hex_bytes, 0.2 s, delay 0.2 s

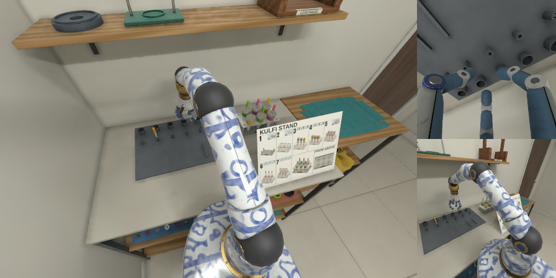R -109 600 648, -5 99 14, -70 -14 70, 37, tips 0 -26 146, 23 13 146, -23 13 146. Base. Head -14 50. Camera 763, 0 77 64, 100 0 0

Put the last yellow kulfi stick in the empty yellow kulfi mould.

9F094D8587EE81F7EABDA800800800800800800800800800800800800800800
